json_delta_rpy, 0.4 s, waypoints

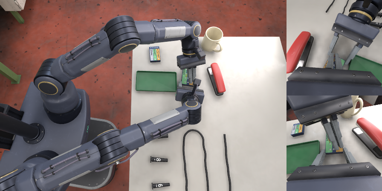R 595 325 18, 0 77 -63, 100 0 0, 60. L 607 341 42, 26 -58 -78, -91 -41 0, 4. Camera 457 -78 885, -6 35 -94, 99 16 0

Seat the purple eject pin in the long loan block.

{"right": {"position": {"x": 0.1, "y": 0.1, "z": -0.2}, "rotation": {"roll": 0.2, "pitch": 0.0, "yaw": 0.0}, "grip": 0.45}, "left": {"position": {"x": 0.0, "y": 0.4, "z": 2.9}, "rotation": {"roll": 0.1, "pitch": -0.1, "yaw": 0.0}, "grip": 0.00}}
